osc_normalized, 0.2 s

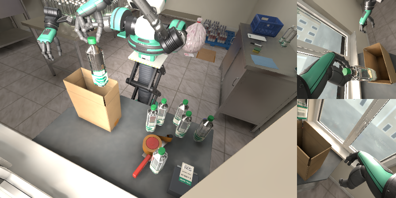R 520 -331 360, 12 12 -99, 96 25 15, 54, tips 15 12 124, 24 82 125, 6 81 125, -10 40 66, -21 39 60. L 561 1 552, 22 13 -97, -49 87 0, 19, tips 15 -30 124, 23 -61 124, 6 -66 125, -10 -43 56, -22 -42 51. Base. Camera 969 400 792, -66 -23 -72, -41 91 8

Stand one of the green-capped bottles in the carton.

[0.000, 0.000, 0.000, 0.000, 0.000, 0.000, -0.13, 0.000, 0.000, 0.000, 0.000, 0.000, 0.000, 0.000, 0.000, 0.000, 0.000, 0.000, 0.000, 0.000, 0.000, 0.000, 0.000, 0.000, 0.000, 0.000, 0.000, 0.000, 0.92, 0.000, 0.000, 0.000, 0.000, 0.000, 0.000, 0.000, 0.000, 0.000, 0.000, 0.000, 0.000, 0.000, 0.000, 0.000, 0.000, 0.000, 0.000]
